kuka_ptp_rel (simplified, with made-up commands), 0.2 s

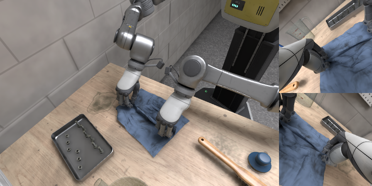R joints 68 32 -59 74 -133 60 -139, 748 -13 917, 6 1 -100, 95 29 6, 0, tips 18 46 132, 24 61 134, 6 62 134, -11 60 131. L joints 53 40 -60 104 25 -89 84, 708 162 918, 5 1 -100, -95 -29 -6, 0, tips 18 -46 132, 24 -61 135, 6 -62 134, -11 -59 131. Torso joints 739. Camera 908 390 1450, -30 -60 -74, -83 54 -10

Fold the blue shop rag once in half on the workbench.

R: PTP_REL {A1 0.39, A2 0.68, A3 0.17, A4 1.37, A5 0.32, A6 0.97, A7 0.49}
R: GRIP(0.4)
L: PTP_REL {A1 0.72, A2 0.70, A3 -0.19, A4 1.38, A5 0.90, A6 -0.94, A7 0.60}
L: GRIP(0.3)
L: SET_index({index_x -0.2, index_y 1.0, index_z -0.4})
L: SET_middle({middle_x 0.0, middle_y 1.1, middle_z 0.0})
